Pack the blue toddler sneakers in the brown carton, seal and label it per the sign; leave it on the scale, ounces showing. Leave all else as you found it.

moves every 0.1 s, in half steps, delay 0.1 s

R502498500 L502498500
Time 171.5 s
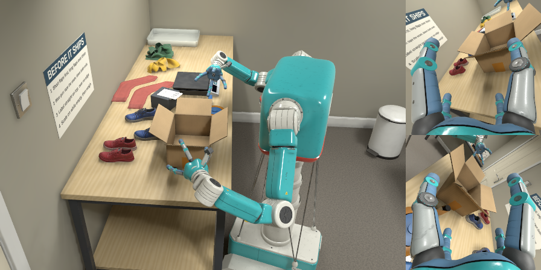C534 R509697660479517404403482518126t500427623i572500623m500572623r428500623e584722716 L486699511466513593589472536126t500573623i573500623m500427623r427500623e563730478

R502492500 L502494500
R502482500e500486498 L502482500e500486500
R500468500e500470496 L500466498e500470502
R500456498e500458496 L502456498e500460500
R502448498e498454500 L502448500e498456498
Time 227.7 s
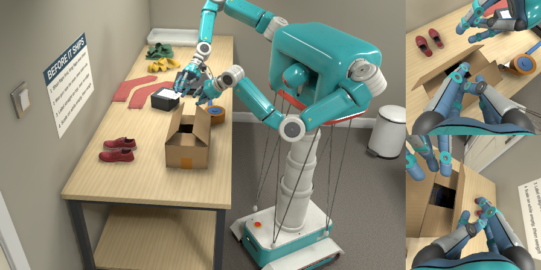C534 R479681606461553425411500546000t500522612i518500631m500524629r482500631e515609702 L496682594442567547507447585000t500480610i518500631m500474631r485500630e581684540

Lt500497498
Lm500502500r496500501
Lt500497497m500506500r499500500
Lt500507505i506500501m500501500r495500501
Lt500532517i523500501m500484500r478500501
Lt500559520i541500498m500466496r459500498
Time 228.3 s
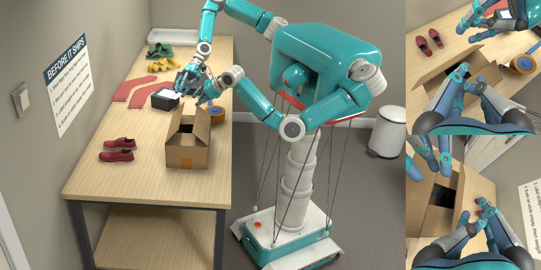C534 R479681606461553425411500546000t500522612i518500631m500524629r482500631e515609702 L496682594442567547507447585000t500481612i519500631m500472632r482500631e581684540

Lt500579508i547500493m500457492r453500492
Lt500564496i536500491m500466491r461500490
Lm500480493r475500491
hold
hold
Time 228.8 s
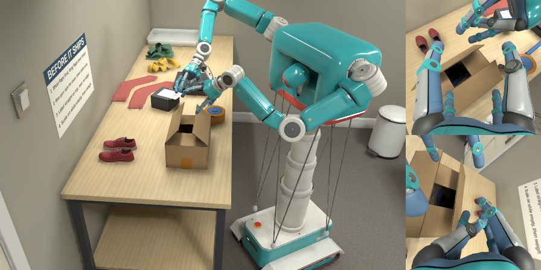C534 R479681606461553425411500546000t500522612i518500631m500524629r482500631e515609702 L496682594442567547507447585126t500569625i569500625m500430626r434500626e581684540

Lm500498498 E501500
Lm500498498 E514500
Lt500499500m500498498 E542500
Lt500499500m500497498 E574500
Lm500497497 E599500
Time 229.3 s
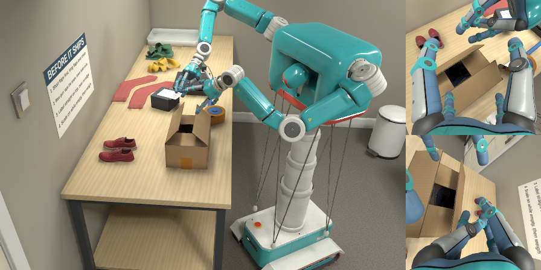C534 R479681606461553425411500546000t500522612i518500631m500524629r482500631e515609702 L496682594442567547507447585126t500573623i573500623m500431626r428500623e581684540

Lm500496497 E607500
E596500
E566500
hold
hold
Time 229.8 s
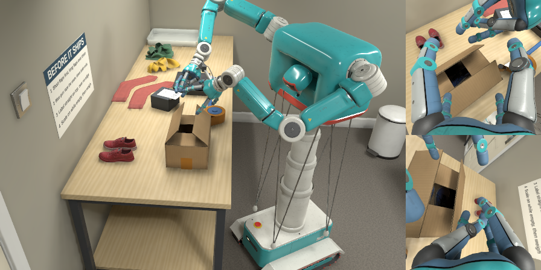C534 R479681606461553425411500546000t500522612i518500631m500524629r482500631e515609702 L496682594442567547507447585126t500573623i573500623m500428623r428500623e581684540

hold
hold
hold
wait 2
B499500494
B495500481
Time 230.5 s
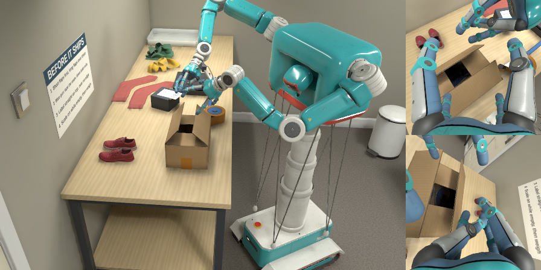C534 R479681606461553425411500546000t500522612i518500631m500524629r482500631e515609702 L496682594442567547507447585126t500573623i573500623m500427623r428500623e581684540

R502496504 B491500464
L508494507 B488499450
R504496505 L503496506 B486498440
B485496432
B485495427
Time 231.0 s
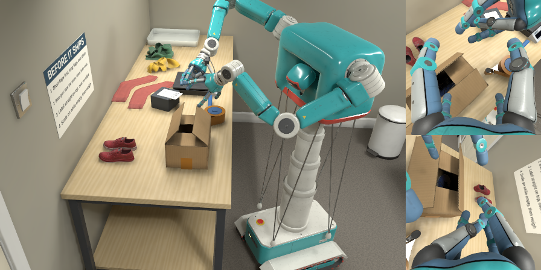C534 R484681626451553431418500557000t500522612i518500631m500524629r482500631e532609716 L499682611448567553518447583126t500573623i573500623m500427623r428500623e577684546

B486493428
R502496501 B488491434
B490489446
R498500499 B493488464
B497486480
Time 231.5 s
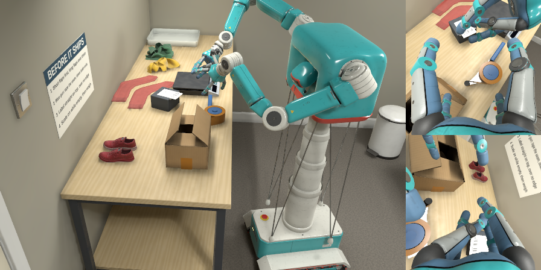C534 R495681654439553442431500572000t500522612i518500631m500524629r482500631e560609733 L506682637460567563534447578126t500573623i573500623m500427623r428500623e570684558

R497498497 L498498498 B500485486
B503484484
B506483476
B509482473
B513480469
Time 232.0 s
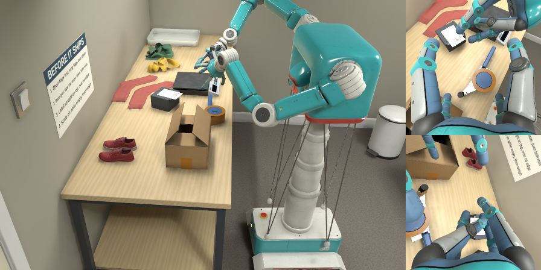C534 R497681669432553449440500580000t500522612i518500631m500524629r482500631e571609739 L507681650468567567543447573126t500573623i573500623m500427623r428500623e560684564

L498500500 B516479462
R500498502 B518478454
L502498502 B520475451
B522473449
R500500500 B523471446
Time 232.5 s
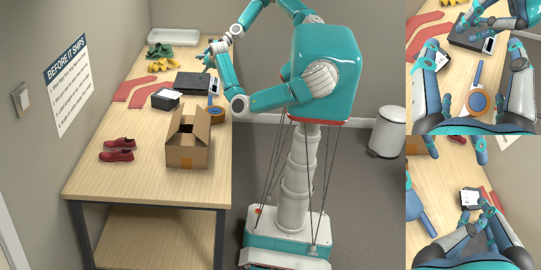C534 R501681697422553466460500592000t500522612i518500631m500524629r482500631e590609749 L507682677484567573559447562126t500573623i573500623m500427623r428500623e539684581

B524469444
B525467447
B526464451
L500498500 B526462454
B525461459
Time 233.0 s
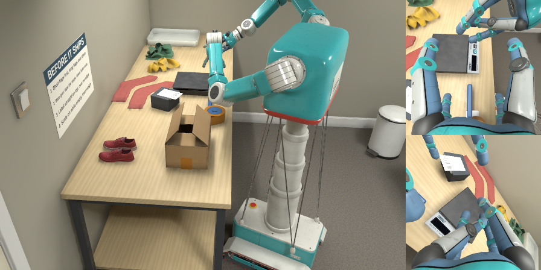C534 R515681729416553489487500599000t500522612i518500631m500524629r482500631e614609754 L514682708505567574573447543126t500573623i573500623m500427623r428500623e519684607

B523459468
B520457478
B516456487
R499496498 B512455497
L502496496 B508454508
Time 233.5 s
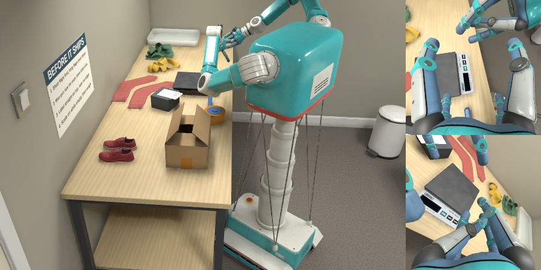C534 R527681750416553505506500600000t500522612i518500631m500524629r482500631e630609755 L523682729519567572580447528126t500573623i573500623m500427623r428500623e508684628

hold
hold
hold
hold
hold
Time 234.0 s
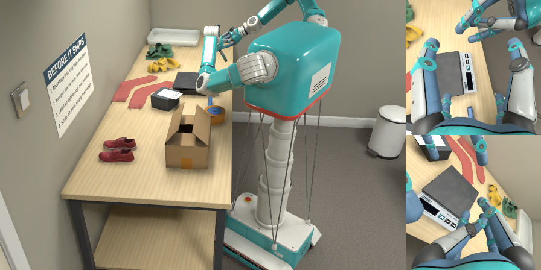C534 R523681748415553503504500600000t500522612i518500631m500524629r482500631e625609757 L519682728517567572579447530126t500573623i573500623m500427623r428500623e507684627

L502496499
hold
hold
hold
hold
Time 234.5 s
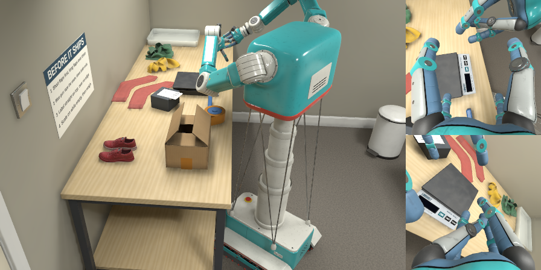C534 R525681750415553505505500600000t500522612i518500631m500524629r482500631e627609756 L521682729518567572580447529126t500573623i573500623m500427623r428500623e506684628

R485494517499504498500 L495510482488514515500t500496501i497500501m500503501r502500501 B500500500
R470490534499510498500 L492522462476528530500t500491503i485500504m500514504r515500504
R466490544499512496500 L492524455474536534500t500497500i497500500m500503500r504500500
R465488538499512496500 L486524454473536532500t500494499i494500499m500506499r506500499
R474484534498518494500 L485526455472538530500t500493498i494500498m500506498r506500498
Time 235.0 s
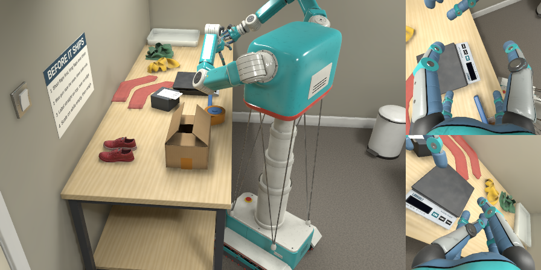C534 R520680756417555509511500599000t500522612i518500631m500524629r482500631e622607754 L519686722517579559592466519118t500566625i564500625m500435625r436500625e502680628

R493482526498522494500 L489526454471540529500t500492499i492500499m500508499r509500499
R520478508499522496500 L492524455470540524500t500492499i491500499m500509499r509500499
R543482489499520496500 L493526459471542521500t500493500r506500500
R552486478499518496500 L491526461472544519500t500493500r505500500
R552488473499514496500 L490526459470544517500t500494500i495500500m500505500r505500500e483468504
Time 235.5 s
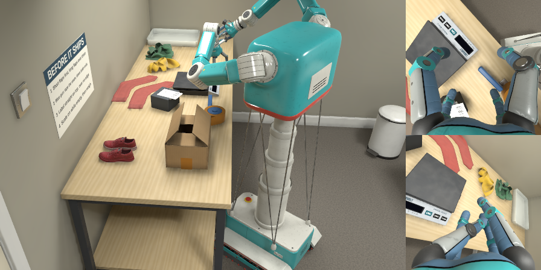C534 R520676761423559523529501596000t500522612i518500631m500524629r482500631e616596748 L515695710511595529599492488097t500555623i554500623m500445623r446500623e497673629

R550488470501512497500 L490526456468544514500t500493500i495500500m500505500r505500500e475452502
R549490468501510497500 L490526456469544511500t500494500i495500500m500505500r505500500e474444505
R547492467499508498500 L491528458468544506500t500500499i495500500m500505500r505500500e483448507
R544492469499508498500 L490528459467544505500t500501500i496500500m500505500e493456512
R528494481 L490526459466544503500t500499500i497500500e499458513
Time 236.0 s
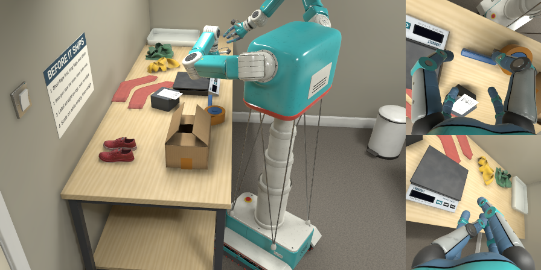C534 R534674753427561531540500592000t500522612i518500631m500524629r482500631e623589745 L512703697505600496586494449082t500547623i548500623m500451623r452500623e491660630

R510496493 L490524459469540501500t500499500i496500500m500504500r504500500e503466515
L494514476481524500500t500489499i483500498m500517498r518500498
Lt500498500i499500500m500501500r501500500
Li504500500m500496500r496500500
Li508500501m500492501
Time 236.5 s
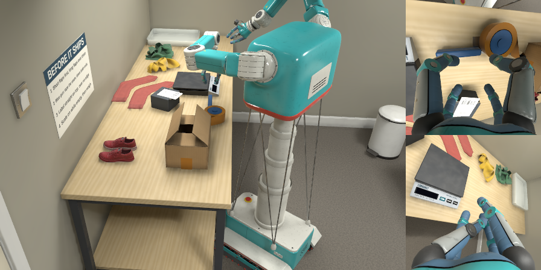C534 R537674751428562533542500591000t500522612i518500631m500524629r482500631e625588744 L509708689499597474569482430065t500541623i537500622m500463622r464500623e492654633

L502498499
hold
hold
L502500499
hold
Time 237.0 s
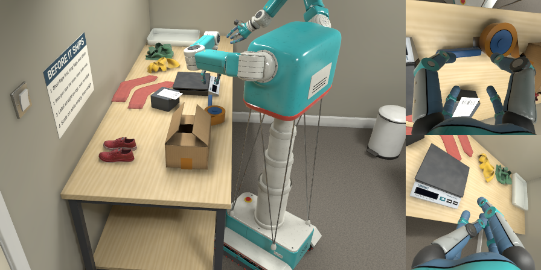C534 R537674751428562533541500591000t500522612i518500631m500524629r482500631e625588744 L509708689499597474569482430076t500545623i545500623m500455623r456500623e492654633

hold
hold
L501530494t500497500i496500500m500504500r504500500
L500562493t500491499i487500498m500513498r513500498
L498574494t500497500i495500500m500505500r505500500
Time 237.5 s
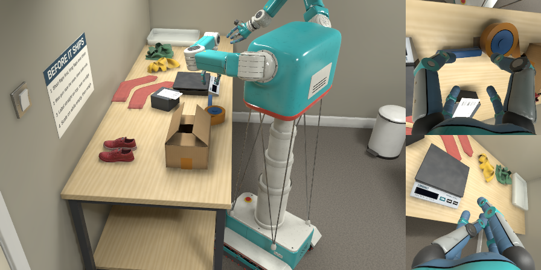C534 R538673751428562533541500591000t500522612i518500631m500524629r482500631e625588744 L509711689499597474569482430075t500544623i544500623m500456623r456500623e492656632

L499572496t500488498i483500497m500517497r517500497
L501570494t500501501i502500501m500497501r497500501
L501566494t500501501i503500501m500497501r497500501
L500556493
L500546493t500499500i502500500m500498500r498500500
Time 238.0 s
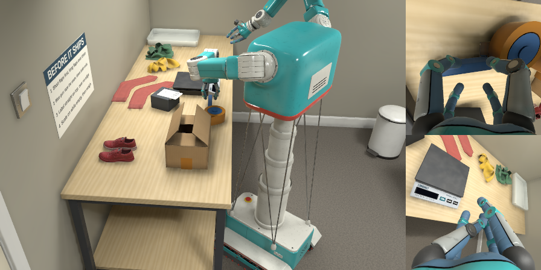C534 R537674751428562533541500591000t500522612i518500631m500524629r482500631e625588744 L509732687499597474569482430060t500537623i535500623m500464623r465500623e496666631

L502536492t500499500
L502528492
L499512496
L501502497
hold
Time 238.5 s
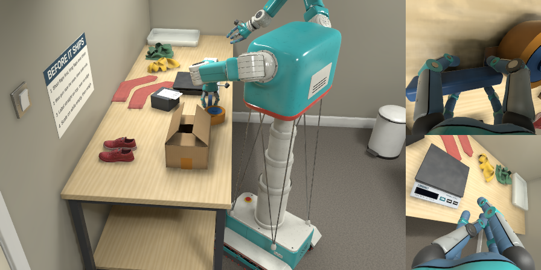C534 R537674751428562533541500591000t500522612i518500631m500524629r482500631e625588744 L509742686499597474569482430061t500537623i537500623m500462623r463500623e498671630

Lt500495500i496500500m500504500r504500500
Li495500500m500505500
Lt500495500i495500500m500505500r504500500
Lt500495500i495500500m500505500r504500500
Lt500495500i495500500m500505500r504500500
Lt500494500i495500500m500505500r504500500
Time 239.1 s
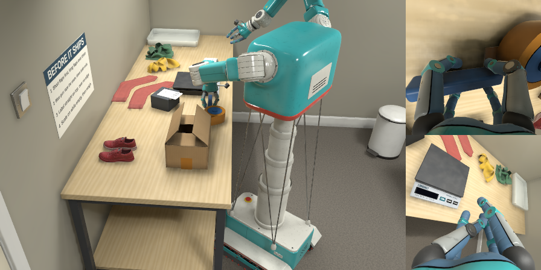C534 R537674751428562533541500591000t500522612i518500631m500524629r482500631e625588744 L509742686499597474569482430050t500531623i532500623m500468623r467500623e497671630

Lt500495500i495500500m500505500r504500500
Lt500495500i495500500m500505500r504500500
Lt500495500i495500500m500505500r504500501
Lt500495500i495500500m500505500r504500501
Lt500494500i495500500m500505500r505500500
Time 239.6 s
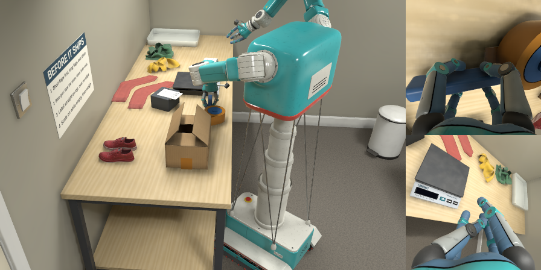C534 R537674751428562533541500591000t500522612i518500631m500524629r482500631e625588744 L509742686499597474569482430035t500523623i525500623m500475623r473500623e497671630

Lt500500499i495500500m500501500r506500500
Lt500497499i498500499m500503499r503500499
Lt500484492i480500490m500522489r521500490
Lt500472483i464500475m500538474r537500475
Lt500466474i457500462m500544461r544500462
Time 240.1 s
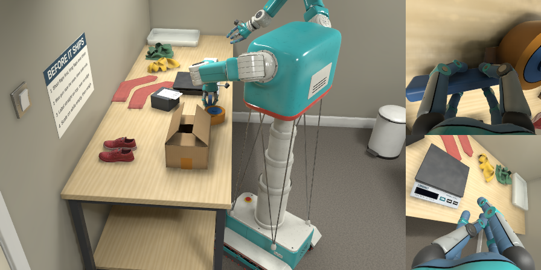C534 R537674751428562533541500591000t500522612i518500631m500524629r482500631e625588744 L509742686499597474569482430030t500520623i521500623m500477623r477500623e497671630

Lt500467475i459500463m500543463r543500464
Lt500468476
Li459500464
hold
hold
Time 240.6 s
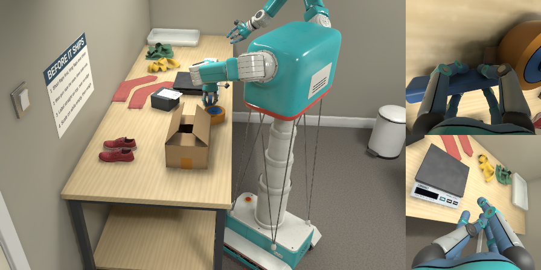C534 R537674751428562533541500591000t500522612i518500631m500524629r482500631e625588744 L509742686499597474569482430026t500518622i519500622m500479622r478500623e498671630

hold
hold
L500494500
hold
hold
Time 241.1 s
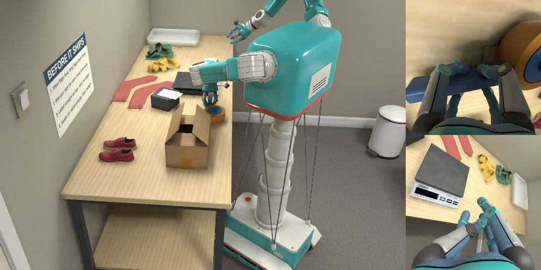C534 R537674751428562533541500591000t500522612i518500631m500524629r482500631e625588744 L509742686499597474569482430026t500518622i519500622m500479622r478500623e498671630

hold
L501468497
L501440497e476468496
L502422499
L502412499
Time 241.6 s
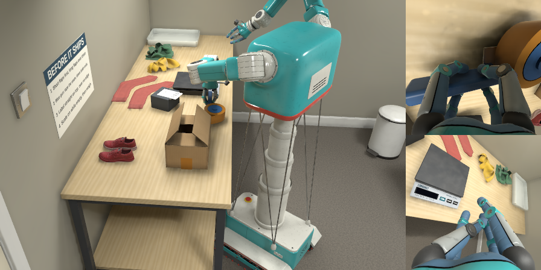C534 R537674751428562533541500591000t500522612i518500631m500524629r482500631e625588744 L509736686499597475569483430026t500519622i519500622m500479622r478500623e495668630

L502400499m500542465
L502394499e482448502
L499392498e483428507
L501392497e485414510
L502392499e491410508
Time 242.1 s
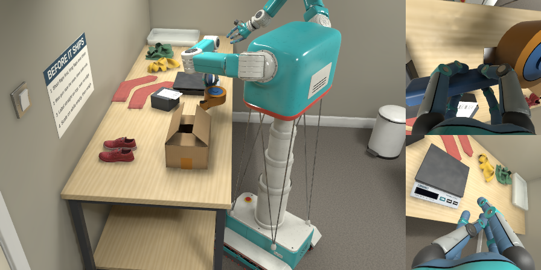C534 R537674751428562533541500591000t500522612i518500631m500524629r482500631e625588744 L508710686499597476569483430026t500519622i519500622m500479622r478500623e488654629

L502394499e498410508
L502392499e504408502
L501402497e508418505
L502436499e508450502
L502476499
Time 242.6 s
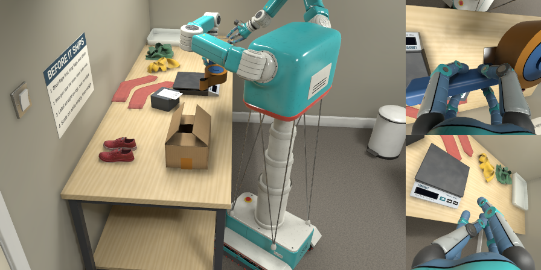C534 R538674751428562533541500591000t500522612i518500631m500524629r482500631e625588744 L509682686499597475569483430026t500519622i519500622m500479622r478500623e487629630

hold
hold
L502496499496500498500
hold
L502496499496500501500 B499500502
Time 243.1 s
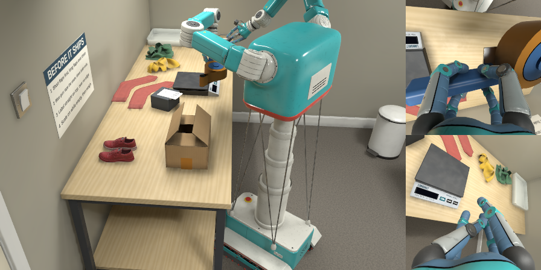C534 R537674751428562533541500591000t500522612i518500631m500524629r482500631e625588744 L508679686500597475569482430026t500519622i519500622m500479622r478500623e487627630

B497500510
L503494498 B494500523
R502496496 B491500535
L503494493t500469477r542500463 B489501545
R501496497 B486503554
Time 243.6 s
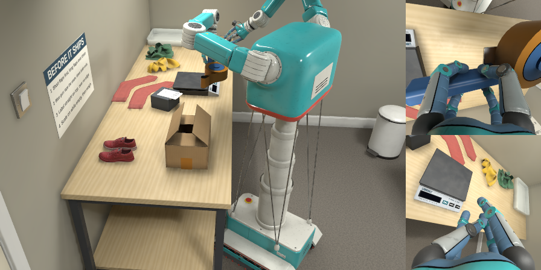C534 R533674747427562528536500593000t500522612i518500631m500524629r482500631e621588745 L508679680501597474573482434026t500519622i519500622m500479622r478500623e490627623

B484504563
R499498498 B482505574
L499494498 B481507583
B480508593
R499498498 L499496498 B479509600
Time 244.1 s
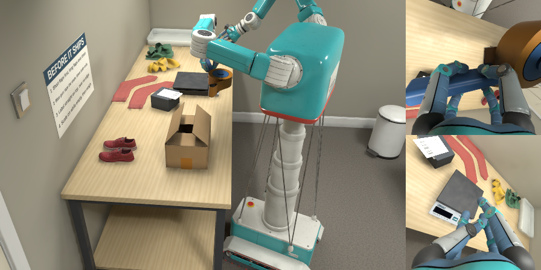C534 R519673729422562514518500598000t500522612i518500631m500524629r482500631e605588744 L507679659506597475584482449026t500519622i519500622m500479622r478500623e500627600

R499498498500498500500 L499496498 B478511603
B478513602
B478516597
B479518592
B481521585
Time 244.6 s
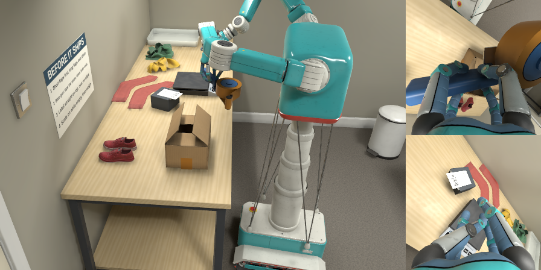C534 R502673701422562492490500599000t500522612i518500631m500524629r482500631e581588739 L510679630512597477595482474026t500519622i519500622m500479622r478500623e519627571

B483523577
B486525567
B490527556
R500498502 L500496502i459500463m500542466r543500462 B493528542
R500498502500502500500
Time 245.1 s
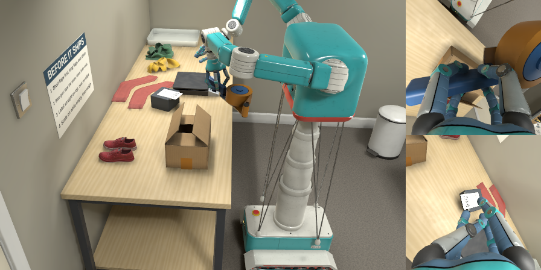C534 R495673680424562478472500596000t500522612i518500631m500524629r482500631e566588732 L516679612516597480598482492026t500519622i519500622m500479622r478500623e536627556

hold
R506496501
L504494501
hold
hold
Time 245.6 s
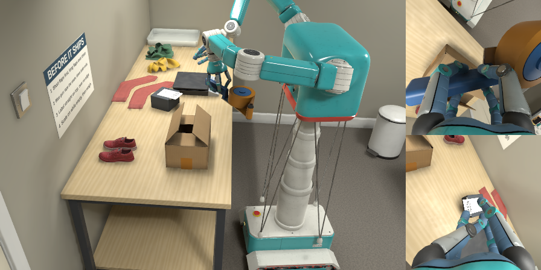C534 R494674677425562476469500595000t500522612i518500631m500524629r482500631e563588731 L517679609517597481598482495026t500519622i519500622m500479622r478500623e539627554

hold
hold
hold
hold
R493494483482512497500 B500500500
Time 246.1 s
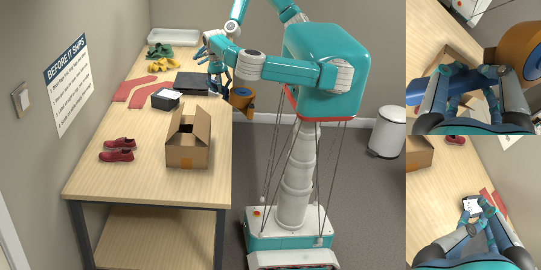C534 R494674676425562475468500595000t500522612i518500631m500524629r482500631e563588730 L518679608517597481598482496026t500519622i519500622m500479622r478500623e540627553

R484492461461524491500e479536515
R484490442442536483500e467562525
R478494445427546478500e465568522 L500494508498502498500
R478496445421550477500e464562508 L498496510
R483492436419548476500
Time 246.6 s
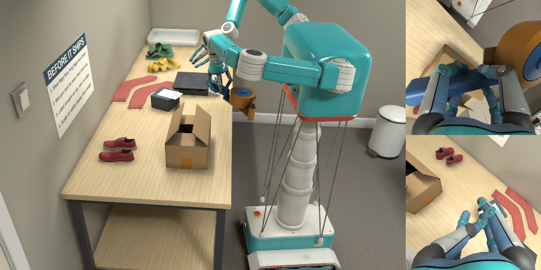C534 R490673664425559469496542591000t500522612i518500631m500524629r482500631e557599734 L517679608517597481598482496026t500519622i519500622m500479622r478500623e541627554

R486488431419544474500 L507494495
R483490434422544472500 L503496494
R481490442424542471500 L501496496498498498500
R485488447424542469500
R488486451423542467500
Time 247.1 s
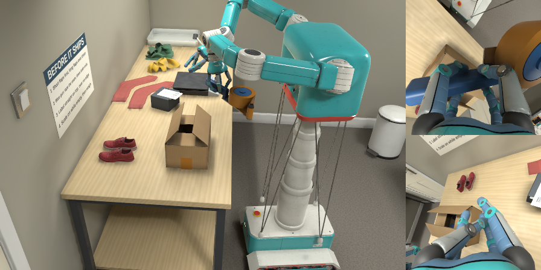C534 R484671647425553461543585531000t500522612i518500631m500524629r482500631e547614731 L517679609517597481598482496026t500519622i519500622m500479622r478500623e540627554

R487484455421544466500
R486484461419544464500
R485484467421544462500
R486484473425542463500 Li459501463m500541467r543501461
R485482479427540463500
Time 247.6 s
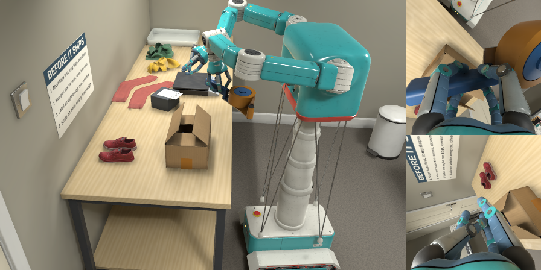C534 R480667635424547454566556449000t500522612i518500631m500524629r482500631e541630728 L517679609517597481598482496026t500519622i519500622m500479622r478500623e540627554

R485482483425540461500
R484484487424542459500
R481486493424542459500
R480486499426542459500e498550487
R481486505426542459500e500546488
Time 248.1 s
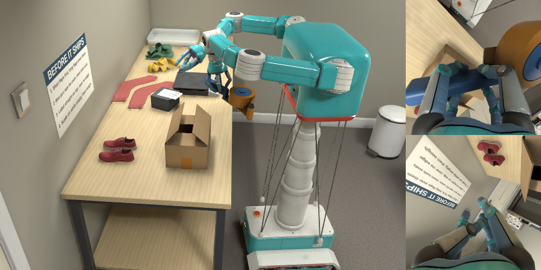C534 R474663631424543452544479412000t500522612i518500631m500524629r482500631e539645725 L517679609517597481598482496026t500519622i519500622m500479622r478500623e540627554

R480488509426542459500
R477490514426542457500
R476492520426542457500
R478496525428542459500
R479498529430542460500
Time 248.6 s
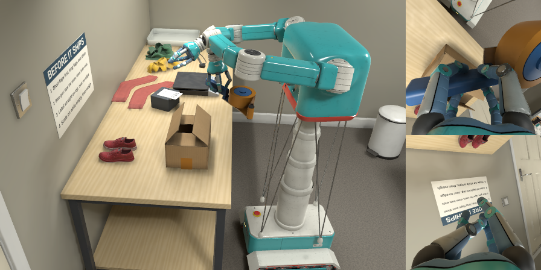C534 R467661634422542453489417445000t500522612i518500631m500524629r482500631e540659722 L517679609517597481598482496026t500519622i519500622m500479622r478500623e540627554

R478500535430544460500
R477504541428544457500
R476508549424546457500
R477512553424548457500
R479514553428546459500e516540489
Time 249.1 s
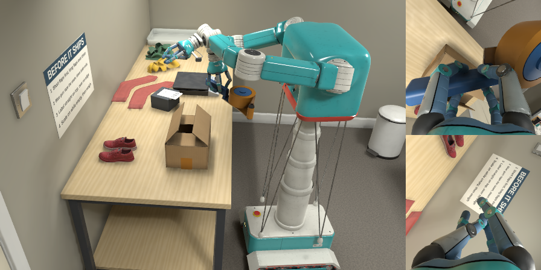C534 R460662645421543456445419521000t500522612i518500631m500524629r482500631e544673718 L517679609517597481598482496026t500519622i519500622m500479622r478500623e540627554

R480518556432546460500
R484522560432546460500
R486524560433546462500
R489520551446538471500
R496516538463526479500
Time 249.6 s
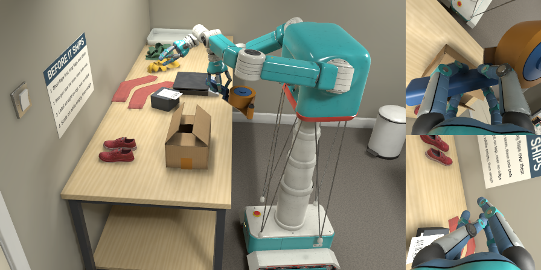C534 R454668661420546461447479583000t500522612i518500631m500524629r482500631e548684714 L517679609517597481598482496026t500519622i519500622m500479622r478500623e540627554

R499506518479514490500
hold
R502496500
hold
R499498494 Lt500469478i459501463m500541468r543501460
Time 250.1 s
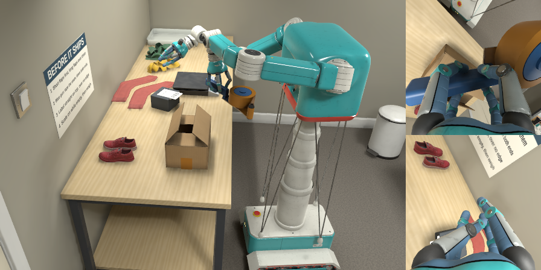C534 R453671666420547462457500590000t500522612i518500631m500524629r482500631e550687713 L517679608517597481598482496026t500519622i519500622m500479622r478500623e540627553

R477504457500498500500
R456510415500494500500
R451514392502494500500
R458516389502494500500 L502488500498500500500
R472516390500492500500 L499446508498496510500e510452504
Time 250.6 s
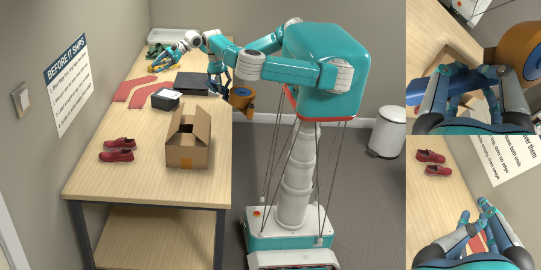C534 R445674651422548460454500589000t500522612i518500631m500524629r482500631e544682701 L517679608517597481598482496026t500519622i519500622m500479622r478500623e540627553

R487516386500492500500 L491400515499492518500e519418507
R505516385500494500500 L489378518500490522500e522418516
R522516386500494500500 L491380519500490522500e526426517
R535516390500494502500 L489382518500490524500e535416522
R547514394500494502500 L486380520500490526500e538422525
